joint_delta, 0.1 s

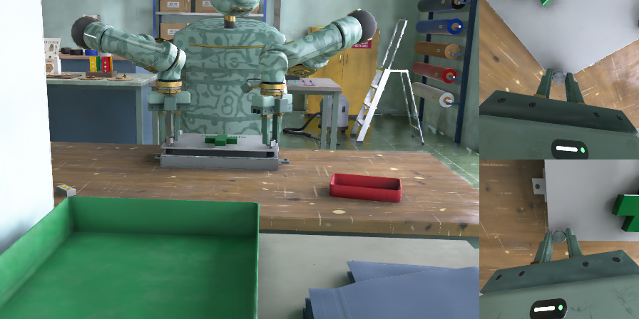R joints 122 33 -109 106 -105 92 -152, 506 -135 83, -1 0 -100, -24 97 0, 26. L joints 130 31 -120 107 130 -83 135, 505 142 83, 0 1 -100, -69 72 0, 26. Torso joints 202. Base. Camera 1954 113 377, -97 -4 -24, -4 100 2

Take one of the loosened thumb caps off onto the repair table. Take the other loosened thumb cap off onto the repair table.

R516510513499502533636474 L498522537500523449357474 B500500500
